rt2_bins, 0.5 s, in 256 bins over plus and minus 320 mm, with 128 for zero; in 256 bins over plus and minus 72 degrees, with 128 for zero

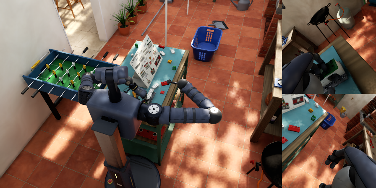R 477 -300 1115, 0 0 -100, 100 0 0, 44, tips 15 17 124, 24 77 126, 6 76 125, -10 40 66, -21 39 59. L 427 18 936, 1 -5 -100, 3 100 -5, 25, tips 16 -19 107, 17 -74 105, 6 -43 74, -10 -40 66, -21 -39 60. Base. Camera -663 -514 2437, 59 29 -76, 37 -93 -7

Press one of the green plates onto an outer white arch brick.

0 128 128 128 128 128 128 137 128 128 128 128 128 128 128 128 128 128 128 128 128 128 128 128 126 146 128 128 128 184 128 128 128 128 128 127 128 128 128 128 128 128 128 128 128 128 128 128
